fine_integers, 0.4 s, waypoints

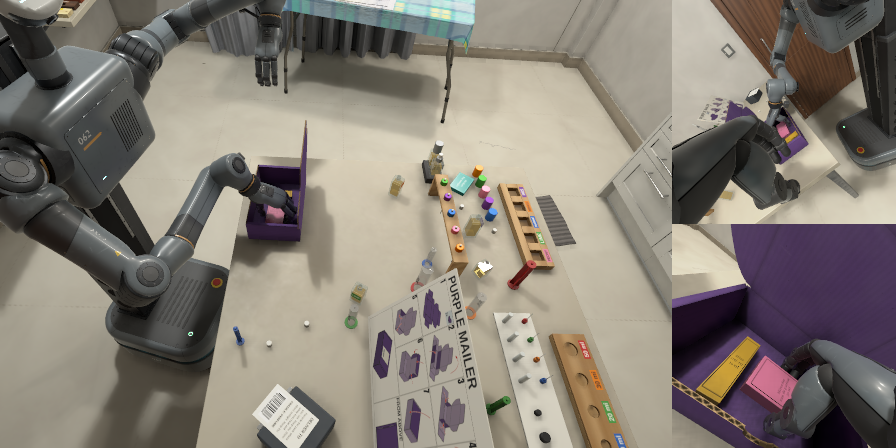R 451 127 21, 0 0 -100, 97 23 0, 61, tips 17 8 124, 27 86 125, 6 85 124, -16 85 121. L 321 437 263, 0 1 -100, -23 97 1, 34, tips 17 -21 123, 26 -72 124, 6 -72 124, -15 -73 121. Base. Camera 758 -541 941, -11 59 -80, 96 26 6
45062,12694,2055,19496,24632,46,6060,1682,821,12361,2709,8551,12463,560,8510,12411,-1604,8544,12081,32066,43688,26347,3688,-31192,-88,3403,1730,-2129,12322,2580,-7177,12428,560,-7188,12406,-1487,-7262,12132,0,0,0

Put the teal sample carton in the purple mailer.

45051,12709,3468,19496,24631,45,6119,1689,767,12360,2674,8582,12462,560,8486,12414,-1571,8578,12081,34476,43687,25894,4490,-30867,680,3761,1730,-1929,12322,2580,-7377,12428,560,-7388,12406,-1455,-7302,12127,0,0,-1
